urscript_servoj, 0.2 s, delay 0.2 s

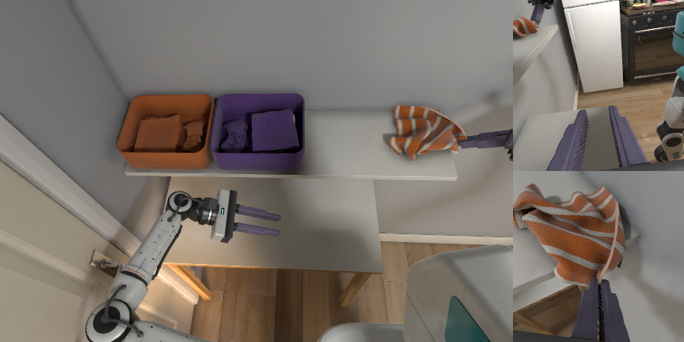R joints 99 50 -98 61 -48 64 -51, 654 -274 1091, 37 61 -70, 82 -57 -7, 3. L joints 82 80 -94 95 -24 72 -95, 411 249 1048, 0 -91 -41, -100 0 0, 31. Torso joints 403. Base. Camera 61 202 1923, 51 11 -86, 6 -99 -8
servoj([1.7361, 0.8758, -1.7127, 1.0662, -0.8385, 1.1098, -0.8873]) # right
rq_move(249) # right
servoj([1.4342, 1.3933, -1.6454, 1.6543, -0.4208, 1.2495, -1.6591]) # left
rq_move(193) # left
set_torso([0.403])
set_base([0.000, 0.000, 0.0000])

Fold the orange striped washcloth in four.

servoj([1.8017, 0.8588, -1.6633, 1.0307, -0.8810, 1.2185, -1.0773]) # right
rq_move(245) # right
set_base([0.000, 0.000, -0.0001])
